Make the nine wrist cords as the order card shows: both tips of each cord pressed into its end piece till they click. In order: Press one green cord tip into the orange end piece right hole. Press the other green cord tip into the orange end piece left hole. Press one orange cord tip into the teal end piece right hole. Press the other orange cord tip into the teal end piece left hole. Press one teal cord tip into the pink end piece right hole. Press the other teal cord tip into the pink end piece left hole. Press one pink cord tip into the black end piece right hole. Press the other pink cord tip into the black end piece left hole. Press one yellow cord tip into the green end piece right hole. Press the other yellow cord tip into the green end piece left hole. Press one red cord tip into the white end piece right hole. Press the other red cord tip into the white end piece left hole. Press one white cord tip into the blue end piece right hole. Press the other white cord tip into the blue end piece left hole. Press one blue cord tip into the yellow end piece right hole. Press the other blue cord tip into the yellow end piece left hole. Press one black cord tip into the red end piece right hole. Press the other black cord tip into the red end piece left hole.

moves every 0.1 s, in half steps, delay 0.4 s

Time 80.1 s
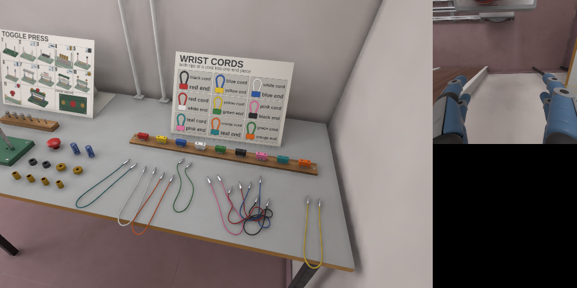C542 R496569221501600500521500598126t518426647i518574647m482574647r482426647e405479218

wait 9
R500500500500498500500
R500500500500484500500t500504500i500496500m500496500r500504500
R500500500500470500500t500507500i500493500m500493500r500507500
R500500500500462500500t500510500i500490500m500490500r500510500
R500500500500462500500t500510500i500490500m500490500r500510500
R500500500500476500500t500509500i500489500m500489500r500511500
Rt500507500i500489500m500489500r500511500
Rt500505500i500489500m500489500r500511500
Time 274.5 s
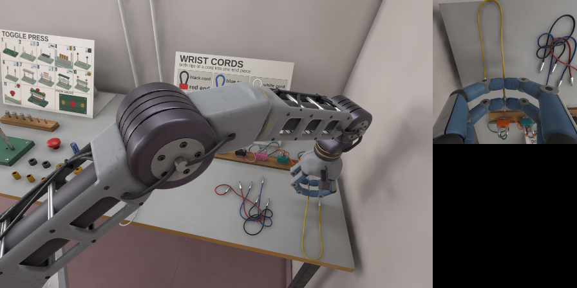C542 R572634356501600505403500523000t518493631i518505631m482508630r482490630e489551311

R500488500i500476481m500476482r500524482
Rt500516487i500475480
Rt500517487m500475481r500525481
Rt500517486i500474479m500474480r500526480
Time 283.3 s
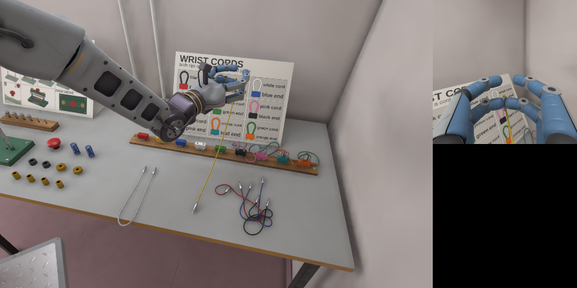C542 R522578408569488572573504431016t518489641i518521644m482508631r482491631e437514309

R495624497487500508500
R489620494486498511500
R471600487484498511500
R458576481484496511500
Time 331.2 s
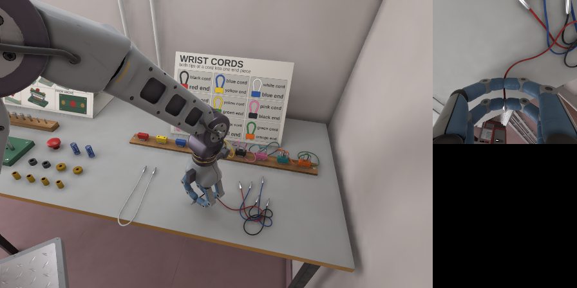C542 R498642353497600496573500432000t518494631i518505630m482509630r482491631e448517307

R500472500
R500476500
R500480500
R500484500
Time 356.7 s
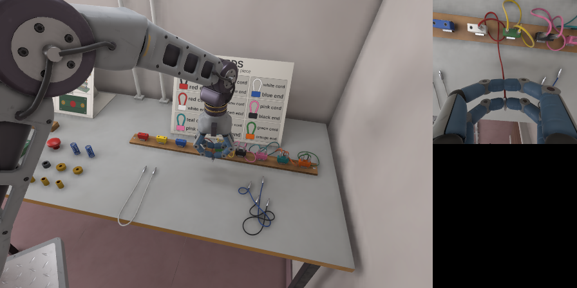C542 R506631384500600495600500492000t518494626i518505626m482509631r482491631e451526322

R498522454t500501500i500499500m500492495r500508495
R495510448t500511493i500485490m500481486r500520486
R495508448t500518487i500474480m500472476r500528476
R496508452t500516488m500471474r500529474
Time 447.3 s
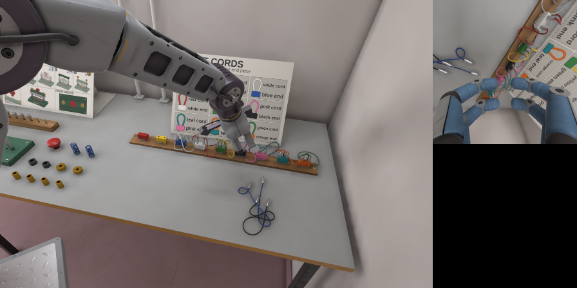C542 R527619388527589536458477588019t519482631i518517631m482517630r482483631e449518309

R548512482473434509500
R540510483479446508500
R527506489485464507500
R515502493492480503500
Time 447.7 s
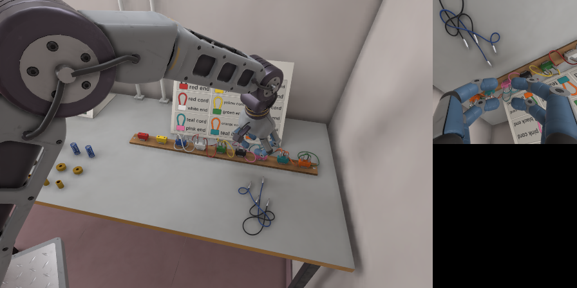C542 R538621383512597519419498559019t519482631i518517631m482517630r482483631e462528315

R506502499496492501500
R502500500
R500500502500500500500
hold
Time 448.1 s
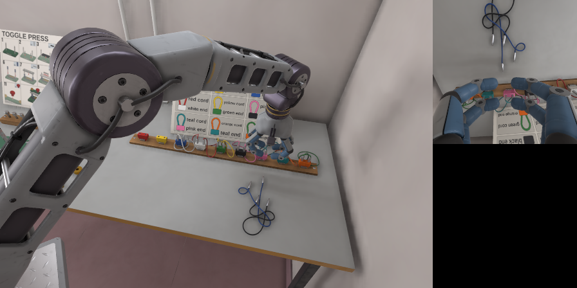C542 R545623380502600506403500524019t519482631i518517631m482517630r482483631e472538319

hold
hold
R493510495
R485522486502504498500
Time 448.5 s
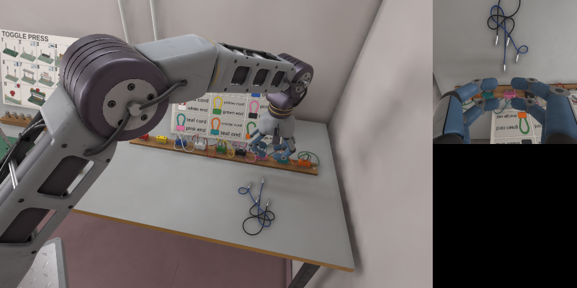C542 R546623379501600505402500521019t519482631i518517631m482517630r482483631e473540320

R474540476503508495500
R464556466505510493500
R457568463505510495500
R457570463504510497500
R464574468498508502500
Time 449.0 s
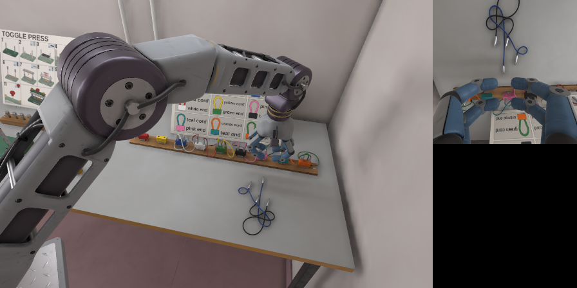C542 R545625378502600505402500521019t519482631i518517631m482517630r482483631e472538319

R471576473495504505500
R485562484495502507500
R493542495
R500530500
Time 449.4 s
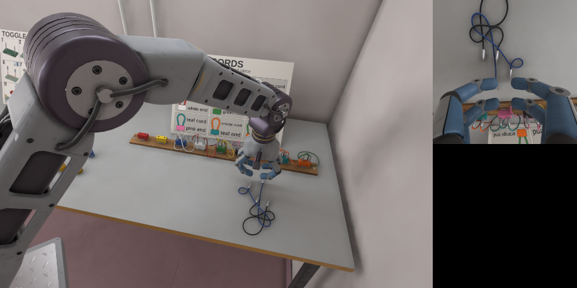C542 R537638371505600508404503528019t519482631i518517631m482517630r482483631e467532315

R500526500
R500524500
R500518500
R500518500t500500501
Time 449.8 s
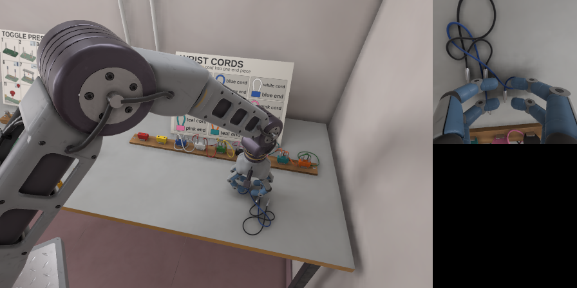C542 R534650368502600505405500531019t519482631i518517631m482517630r482483631e470535317

hold
Rt500498503
Rt500497504
hold
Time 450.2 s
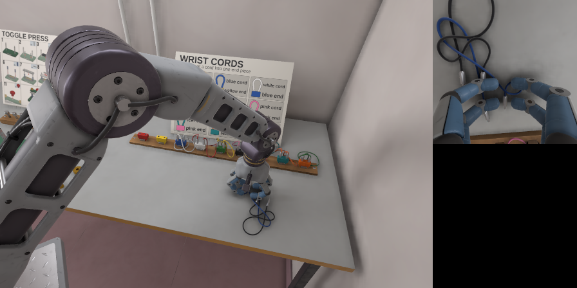C542 R534654368503600505405501530017t519484629i518517631m482517630r482483631e471537318

Rt500501503i500497501m500497501r500503500
R500512500t500503502i500496501m500496501r500505500
R500510500t500503501m500495500
Rt500503502i500495501m500495500r500505500
R498508498i500495500m500494499r500505500
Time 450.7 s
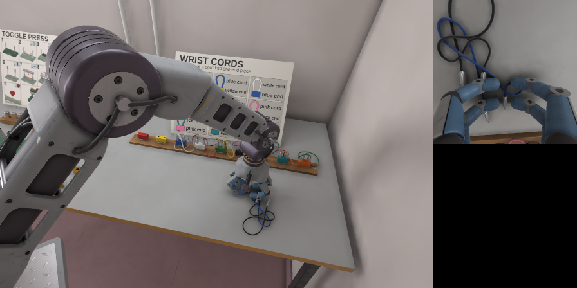C542 R534654368503600504405502531016t519485629i518517630m482517630r482483631e471537318

Rt500502501i500495500m500495500r500505500
Rt500503501i500495500m500495500r500505500
Rt500504500i500495500m500498500r500502500
Ri500495500m500500499r500500499
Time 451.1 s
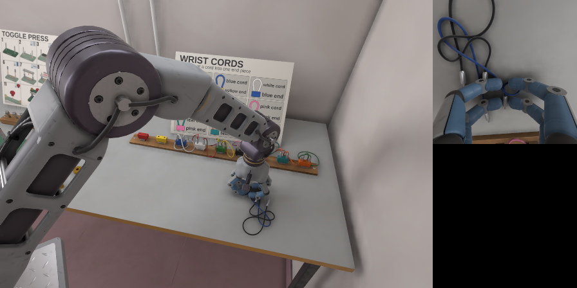C542 R534654368503600504405502530007t519489629i518513630m482513631r482488631e471537318

Rt500504500i500495500m500500499r500500499
Ri500495500
Rt500504501i500495500
Rt500504500
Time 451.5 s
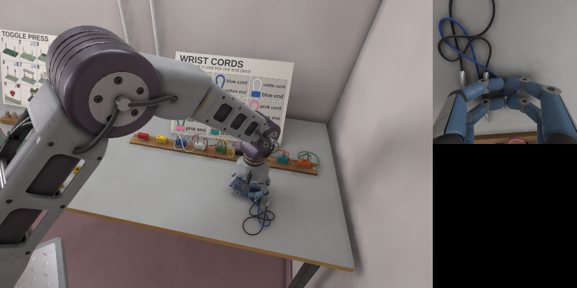C542 R534654368503600505405501530000t519492630i518507630m482509631r482491632e471537318

Rt500505500
R500510500500500502500
Rt500505499
Rt500502498i500496497m500498499r500502499
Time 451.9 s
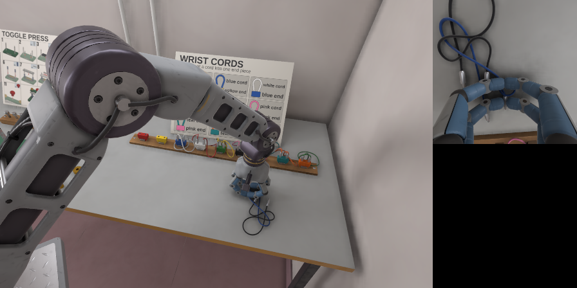C542 R534654368503600505405501530000t518494631i518505631m482510631r482491631e471537318

Rt500504497i500492495m500495497r500506497
Rt500505496i500491494m500493496r500507496
R498510498
R498508498
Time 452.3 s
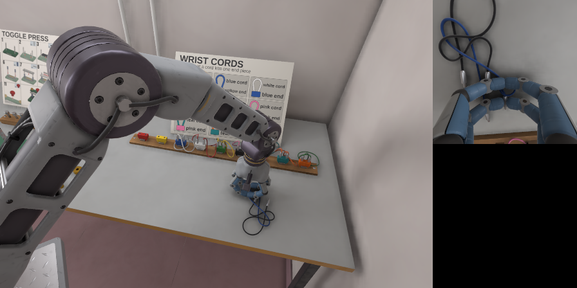C542 R534654368502600504405501530000t518495632i518506632m482510631r482491631e471537318

R498502498t500504498i500491496
R498496500
R500492500
R500490500
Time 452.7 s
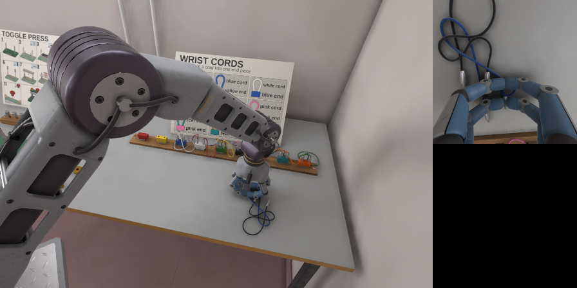C542 R534654368503600504405501530000t518495630i518506631m482510631r482491631e471537318

Rt500505497i500491495
hold
hold
hold
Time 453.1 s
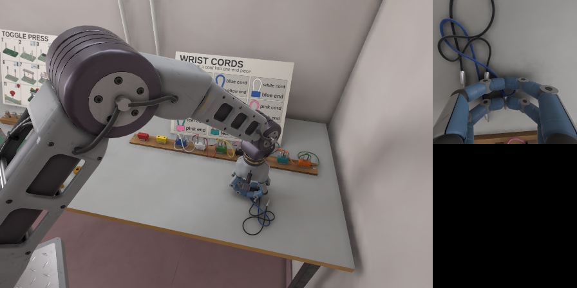C542 R534653368502600505405501530000t518494631i518505632m482510631r482491631e471537318

hold
R500490500
R500482500t500506497i500490494m500492496r500508496
R500474500t500502498i500495497m500496498r500504498
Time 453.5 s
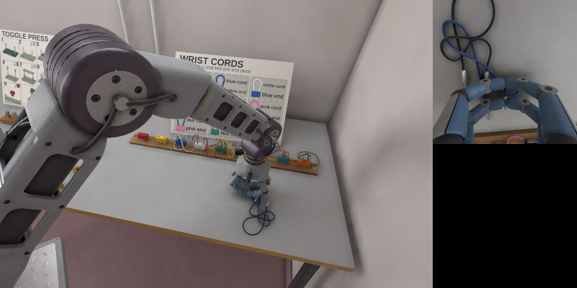C542 R534652368502600505405500530000t518494631i518505632m482509631r482491631e470536318

R500474500
R500468500t500501498i500496497
R502466500
R502464500
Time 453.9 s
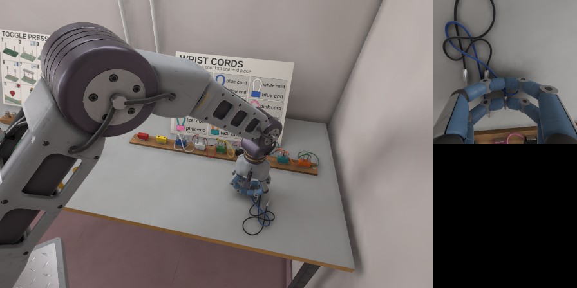C542 R533650368502600505405500530000t518494631i518505632m482509631r482491631e470535317

R500466500
R500466500i500497498
R500466500t500502499
R500466500
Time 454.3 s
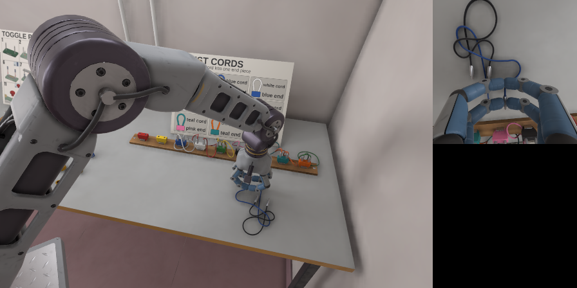C542 R534644368502600505405500530000t518493631i518505631m482509631r482491631e468533316

R500468502t500501499
R500470502
R500474500
R500476500
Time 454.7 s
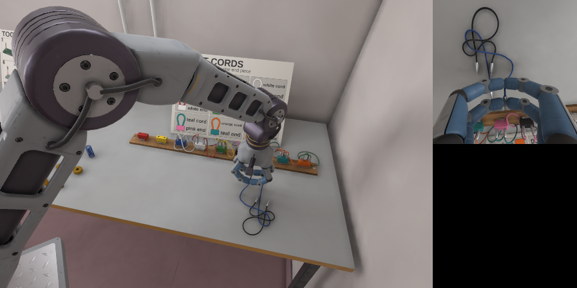C542 R534637368502600505405500530000t518493630i518506631m482509631r482491631e466530314

R500480500
R500484500i500498498
R500488500
hold
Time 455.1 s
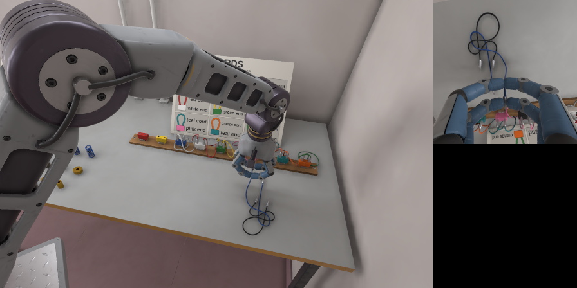C542 R534631368502600505405500530000t518493630i518505631m482509631r482491631e464529313

hold
hold
hold
hold
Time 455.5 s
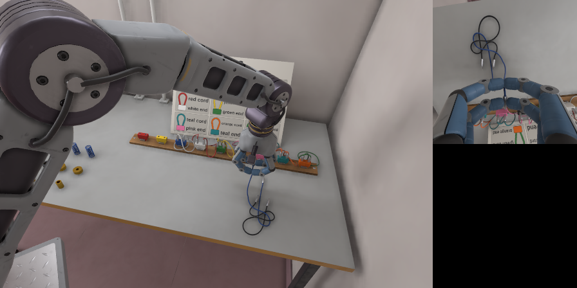C542 R534628368502600505405500530000t518493630i518506631m482509631r482491631e463528312

R500496500
R500494500
R500492500t500501499
R500494500
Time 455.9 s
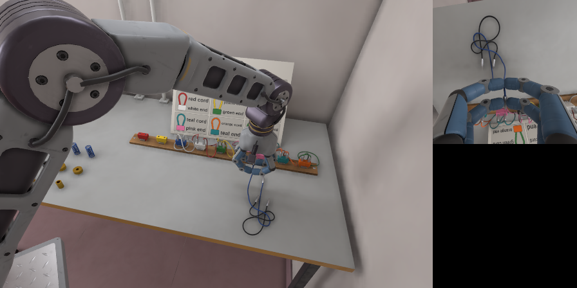C542 R534628368502600505405500530000t518493630i518506631m482509631r482491631e463528312

hold
R500498500
hold
hold
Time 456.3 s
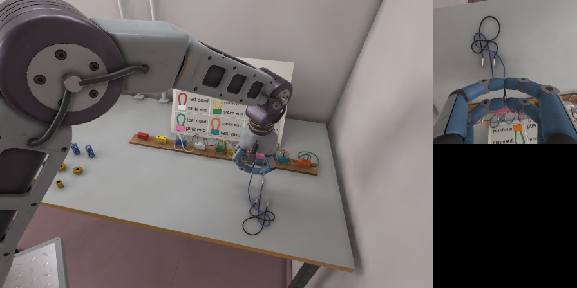C542 R534627368502600505405500530000t518493630i518506630m482509631r482491631e463527312

R500498500
R500494500
R500492500
R500492500
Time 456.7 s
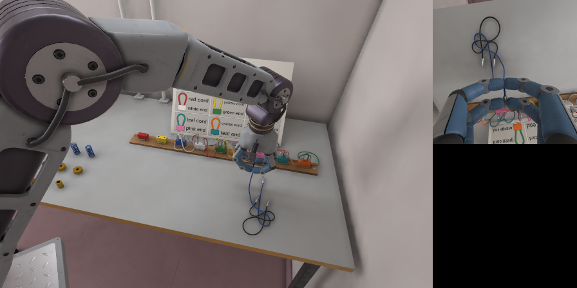C542 R534626368502600505405500530000t518493630i518506630m482509631r482491631e463527312

hold
R500498500
hold
hold
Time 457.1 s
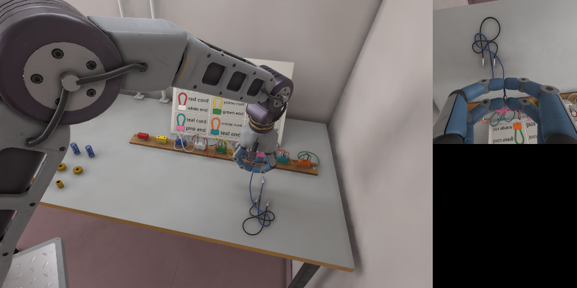C542 R534625368502600505405500530000t518493630i518506630m482509631r482491631e463527312

R497504496
R493510493498500502500
R485522486498492502500
R481532481498480502500
R476538476502462498500
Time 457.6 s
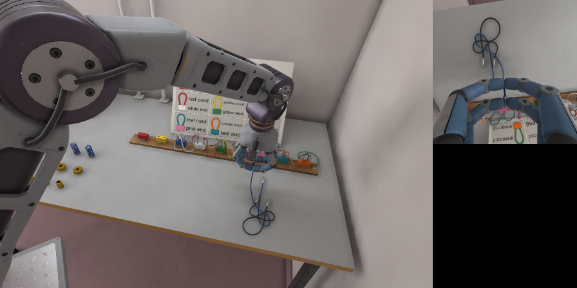C542 R534624368502600505405500530000t518493630i518506630m482509631r482491631e463527312

R471544473505446493500
R469548471507442493500
R473550472505448493500
R478554479500464498500
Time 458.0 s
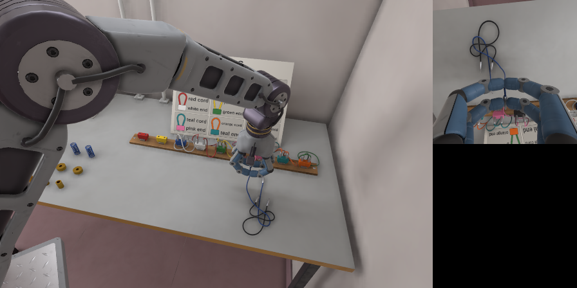C542 R531628365500600504403499524000t518493630i518506630m482509631r482491631e462526311

R483554485496478503500
R493552493497490505500
R497542496497496505500
R500528500
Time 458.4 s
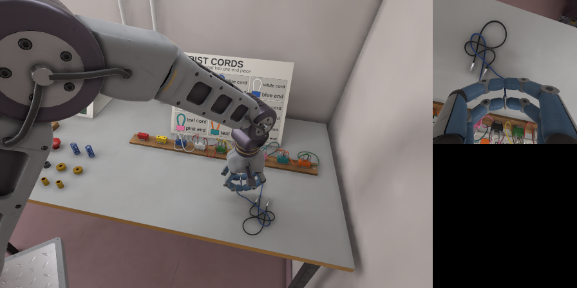C542 R526638360503600508401504488000t518493630i518506630m482509631r482491631e460524308

R498518502498500502500
R495512519
R492514536
R490512548
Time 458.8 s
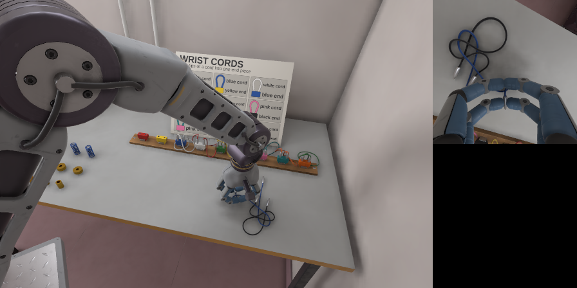C542 R523648358500600506403501477000t518493630i518506630m482509631r482491631e463527311

R488510551t500505497i500492495m500491495r500509495
R488508551t500513491i500481485m500480486r500520486
R489510544t500520485i500472475m500471476r500529476
R492508536t500520484i500471474m500470474r500530474
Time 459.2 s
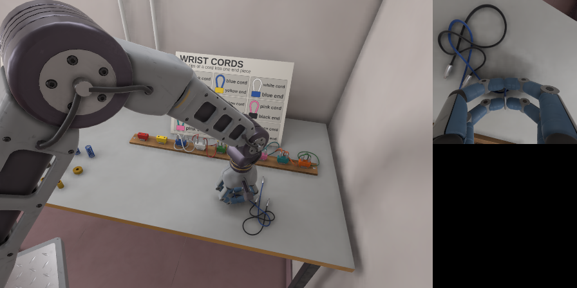C542 R522651361499600505403500477000t518493630i518506630m482509631r482491631e465529314

R495506527
R496502515t500519485i500471475
R499500506500500500500
hold
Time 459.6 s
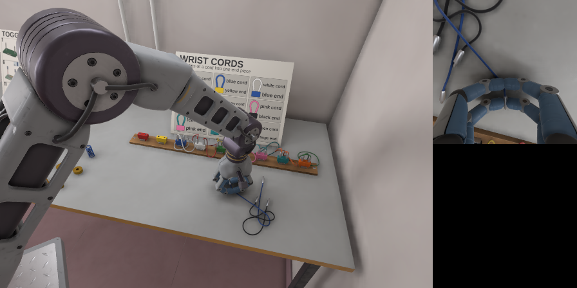C542 R520653371499600505403500477000t518494629i518505630m482509631r482491631e465533319

R500502500t500520485i500470475
hold
Rt500517487i500473478m500473477r500527477
Rt500506494i500487490m500485489r500515489
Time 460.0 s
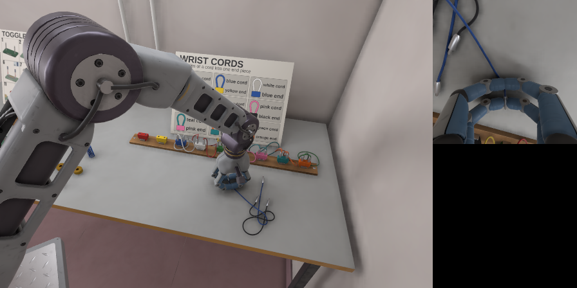C542 R519654375499600505403500477000t518495629i518505629m482509631r482491631e465534321

Rt500493500i500506499m500501498r500499498
Rt500488501i500513501m500508500r500492500
Rt500489502i500515502m500509500r500491500
Rt500492501i500512502r500491501
R500500500t500495501i500504500m500503500r500496500
Rr500499500
Rt500497501i500499500r500501500
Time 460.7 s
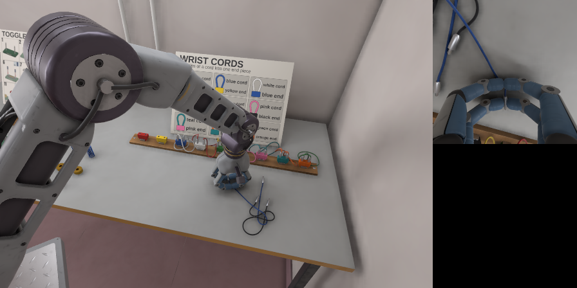C542 R519654375499600505403500477002t518490629i518508629m482510629r482490629e465534321

hold
R500500500t500499501
hold
R500498500t500500502
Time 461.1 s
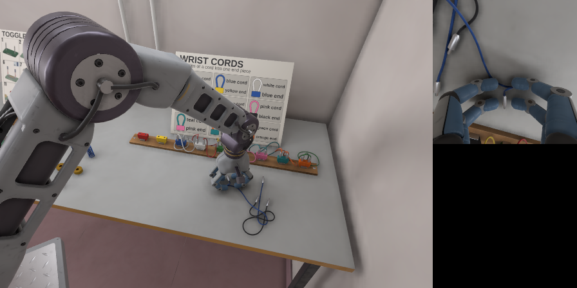C542 R519654375499600505403500477020t518482630i518518630m482518630r482482630e465534321

R500496500
R500490500
R500482500
R500470500t500501499
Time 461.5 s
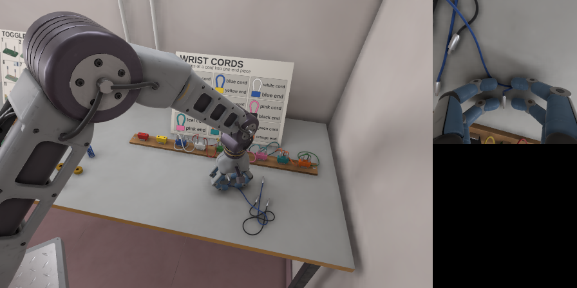C542 R519654375499600505403500477020t518481630i518518631m482518630r482483630e465534321

R500458500
R501448504
R498438513502500498500
R495424519
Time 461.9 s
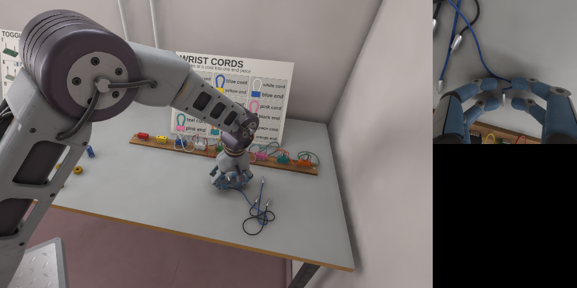C542 R519652375499600505403500477020t518481632i518518631m482518630r482483630e464533321

R496406525500500500500
R498412523498500502500
R497436517
R497466509
